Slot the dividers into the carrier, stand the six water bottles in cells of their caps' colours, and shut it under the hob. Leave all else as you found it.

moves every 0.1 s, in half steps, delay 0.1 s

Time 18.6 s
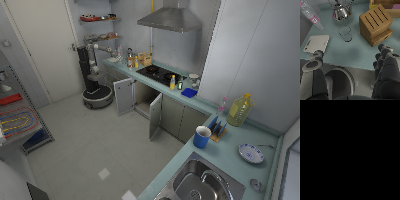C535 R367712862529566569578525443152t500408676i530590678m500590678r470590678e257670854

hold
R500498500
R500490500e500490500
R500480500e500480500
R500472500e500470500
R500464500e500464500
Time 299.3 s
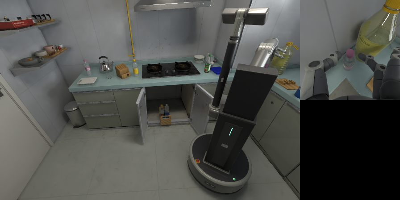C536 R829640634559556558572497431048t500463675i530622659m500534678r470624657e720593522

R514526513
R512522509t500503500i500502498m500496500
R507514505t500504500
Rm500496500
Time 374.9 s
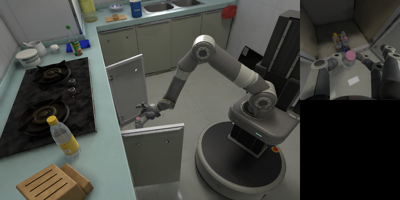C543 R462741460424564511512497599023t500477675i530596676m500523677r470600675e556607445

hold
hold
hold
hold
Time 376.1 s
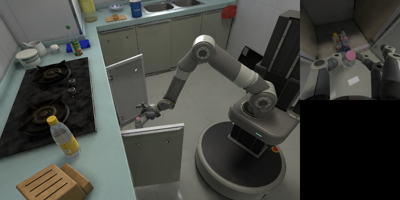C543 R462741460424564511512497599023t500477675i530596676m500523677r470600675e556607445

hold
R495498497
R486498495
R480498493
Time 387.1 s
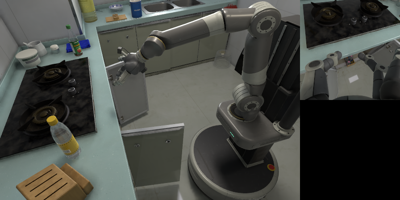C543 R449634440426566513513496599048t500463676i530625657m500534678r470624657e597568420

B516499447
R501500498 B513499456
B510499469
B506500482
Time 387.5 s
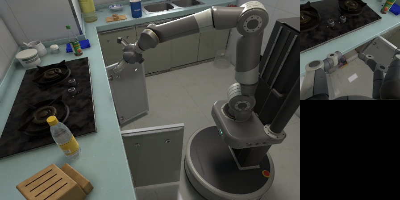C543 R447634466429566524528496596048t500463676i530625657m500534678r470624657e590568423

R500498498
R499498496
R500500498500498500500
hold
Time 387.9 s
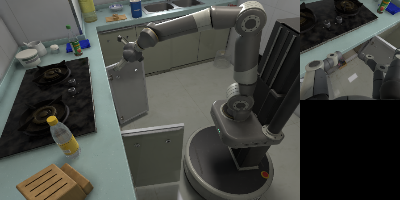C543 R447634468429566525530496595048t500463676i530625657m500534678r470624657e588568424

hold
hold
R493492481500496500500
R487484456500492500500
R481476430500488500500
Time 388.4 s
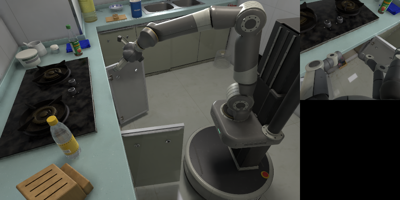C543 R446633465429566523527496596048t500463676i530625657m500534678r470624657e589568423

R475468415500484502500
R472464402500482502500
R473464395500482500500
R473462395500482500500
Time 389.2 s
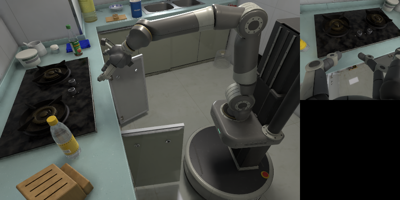C543 R434618422424565504501496600048t500463676i530625657m500534678r470624657e585569420

R475464395500480500500
R474466393499482502500
R474466393499482502500
R476464393499482502500
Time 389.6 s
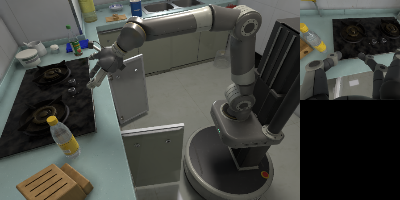C543 R429610397424565493487496599048t500463676i530625657m500534678r470624657e577570418

R477464395498484500500
R479462394498484500500
R479464396499484502500
R478472402500486502500
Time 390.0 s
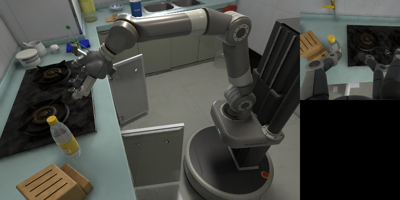C543 R424602376426565484476497597048t500463676i530625657m500534678r470624657e570573415

R478482411500488502500
R476500436499492502500
R479512464498496500500
R487512487498498500500
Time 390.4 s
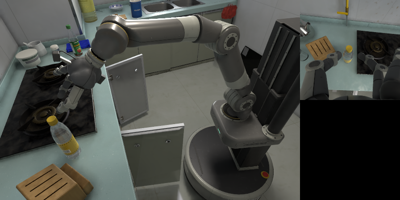C543 R419599356427565478468496595048t500463676i530625657m500534678r470624657e558579408

hold
hold
hold
hold
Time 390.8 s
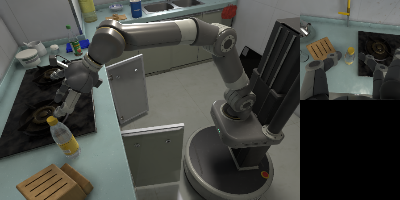C543 R418600355427564477467497594048t500463676i530625657m500534678r470624657e557579408

R500500500
R500498498
hold
hold
R500500500
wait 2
R487514499
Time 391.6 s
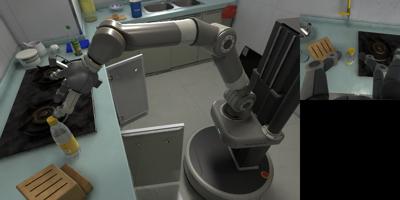C543 R418600355427564477467497594048t500463676i530625657m500534678r470624657e557579408

R475530498
R468542497
R468542497
R473536498500498502500
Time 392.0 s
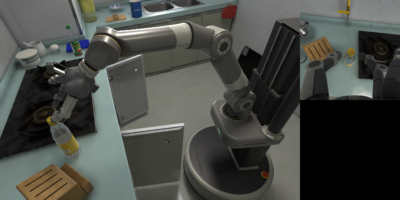C543 R413606354427565477467497594048t500463676i530625657m500534678r470624657e554581407

R479532497
R485526497
R486524495t500504500m500496500
R491516496t500505500m500495500
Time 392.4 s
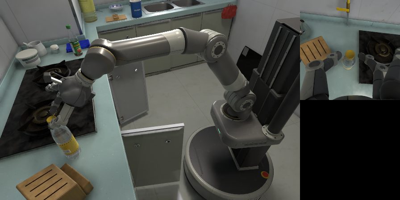C543 R408613354427564476466496594048t500463676i530625657m500534678r470624657e550584406

R498504499m500495500
Rt500505500m500495500
Rt500505500m500495500
Rt500505500m500495500
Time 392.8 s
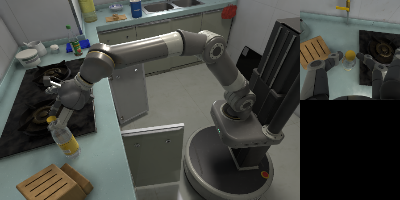C543 R407615353427564476466496594036t500469676i530625657m500528678r470624657e549584406

Rt500505500m500495500
Rt500505500m500495500
Rt500505500m500500499
Rt500504499i500499501m500492498r500499501
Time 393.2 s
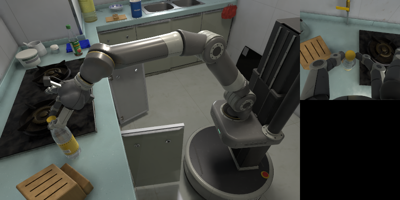C543 R407615353427564476466496594028t500473676i530625657m500525678r470624657e549584406

Rt500513495i500495504m500477491r500494505
Rt500521491i500493506m500464484r500493506
Rt500524489i500493506m500462481r500492506
R500494500t500524489i500492506m500462481r500492506
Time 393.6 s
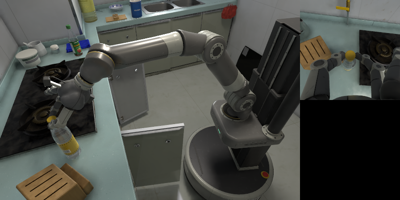C543 R407615353427564476466496594024t500476675i530620661m500523678r470619662e549584406

R500490500t500524490i500492506r500492506
R502482501i500492506r500492505
R505474505i500492505r500492505
R511468512500500500500i500493505r500492505
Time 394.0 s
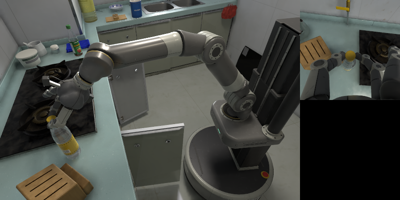C543 R407614353427564476466496594023t500476675i530611668m500523678r470609669e549585406

R519462518r500492505
R526458524500498498500i500496502r500492504
R535460533501496498500i500502499
R544464547501496498500i500502498r500496502
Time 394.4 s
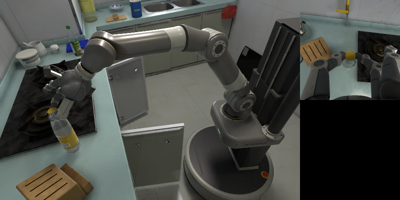C543 R411607357428565476466497594023t500476675i530604673m500523678r470600674e551582408

R555466559501496496500i500499500r500496501
R566472568503494495500
R571482573503494495500i500495503
R577488582503494495500i500495503
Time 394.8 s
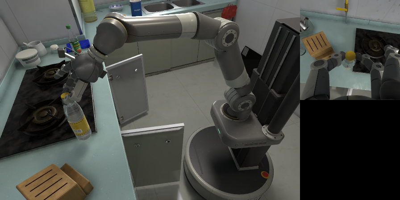C543 R422601369430567474462496593023t500476675i530604672m500523678r470594676e563575415

R579498588502492493500
R579510590501492494500
R575518591501494496500
R571526590503494495500
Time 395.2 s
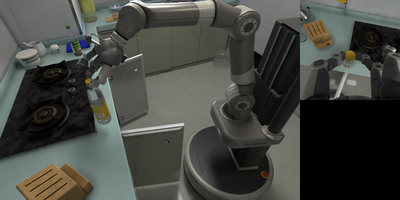C543 R441601391434569471457496590023t500476675i530599675m500523678r470594676e587568420

R565538589503492495500
R557550589501492496500
R550558587501492496500
R541568583501492498500
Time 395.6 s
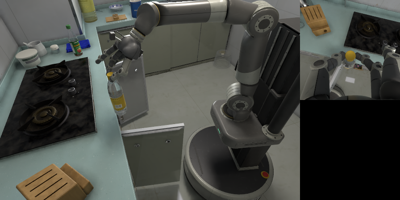C543 R454609408436570469452496588023t500476675i530599675m500523678r470594676e596567420

R532576581501492498500
R525584576501492498500
R517590570501492498500
R510596568501492498500
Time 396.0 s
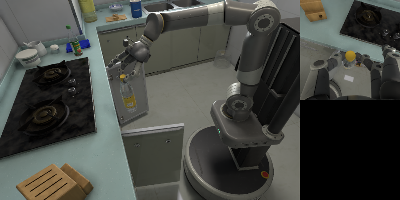C543 R462629428439571465446495584023t500476675i530599675m500523678r470594676e596567422

R503600565501492498500
R500602562501494498500
R498604558501494498500
R498604558500494498500e438518548
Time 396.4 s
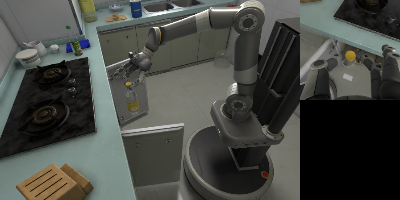C543 R462652442442572462441496581023t500476675i530599675m500523678r470594676e584569429

R496606559500492500500
R496604559502492500500
R495604555502494500500
R495604555500494500500
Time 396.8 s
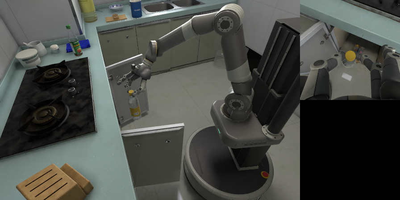C543 R461677454446573458436496577023t500476675i530599675m500523678r470594676e569576442

R497606554500494500500
R498606552500494500500
R498606550500494502500
R497606546500496502500
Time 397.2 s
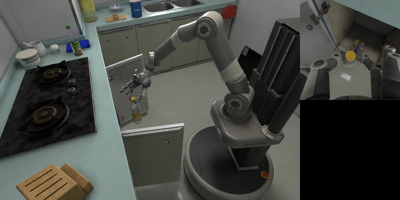C543 R460698465448573455432497574023t500476675i530599675m500523678r470594676e558584453

R497602540500496500500
R498592533
R496586528500498502500
R497574521
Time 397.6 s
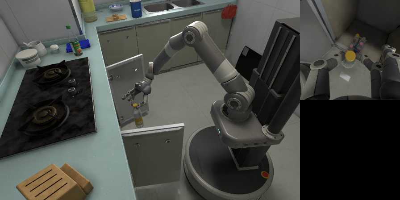C543 R459724475449572453429497571023t500476675i530599675m500523678r470594676e546603469

R497564515
R498546509502500500500
R498532507
R499520504500500500500
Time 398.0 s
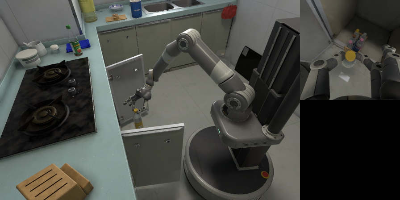C543 R458738478449572452429496570023t500476675i530599675m500523678r470594676e542611474

R499512502
R500504500
hold
hold
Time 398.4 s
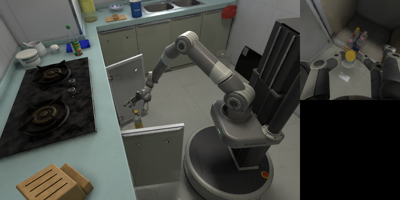C543 R457741478449572452429496570023t500476675i530599675m500523678r470594676e541613475

hold
hold
hold
hold
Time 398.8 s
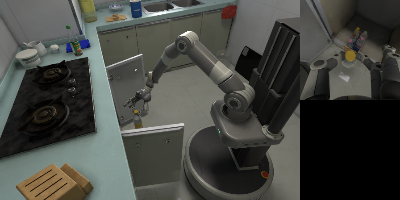C543 R457741478449572452429496570023t500476675i530599675m500523678r470594676e541613475

hold
hold
hold
hold
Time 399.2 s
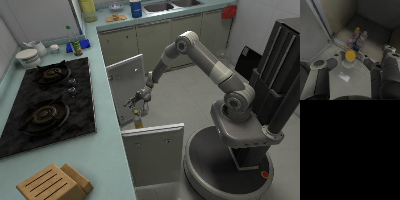C543 R457741478449572452429496570023t500476675i530599675m500523678r470594676e541613475

hold
R494498499
R487498499
R480500495
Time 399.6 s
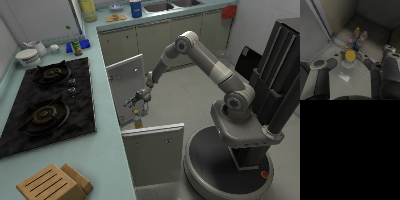C543 R456741478449572452429496570023t500476675i530599675m500523678r470594676e540613475

R473500492
R458502489
R443502487
R432504483500500500500
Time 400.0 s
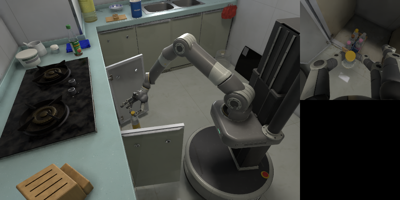C543 R450742476450572452429497570023t500476675i530599675m500523678r470594676e537616474

R428506482
R426508483500500500500
R428510482
R432512483
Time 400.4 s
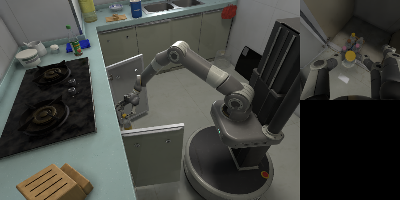C543 R434744472450572451428497569023t500476675i530599675m500523678r470594676e529625470

R441512487500502500500
R456516490
R469520493
R481524496
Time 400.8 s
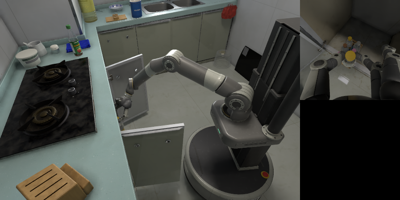C543 R420749469451572451428498570023t500476675i530599675m500523678r470594676e521637466

R487524499
R494524499
R500526500
R502524501
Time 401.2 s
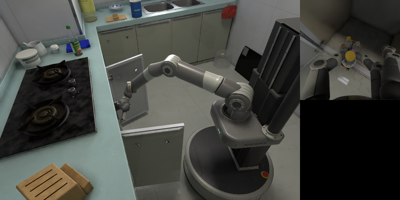C543 R418755468451572451428498570023t500476675i530599675m500523678r470594676e520643466

R505522503
R505518503
R505514503
R507510502
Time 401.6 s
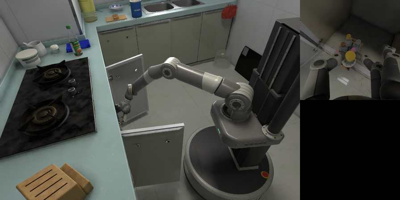C543 R418760469450572452428498570023t500476675i530599675m500523678r470594676e519646467

R509508502
R511508503
R511506503
R509504504
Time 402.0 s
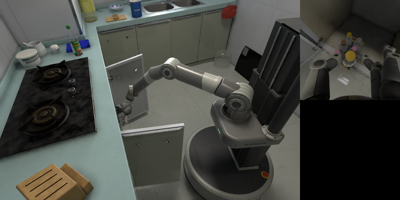C543 R420763469450572452429498570023t500476675i530599675m500523678r470594676e520647469

R509504502
R508514500
R506526501
R504532501
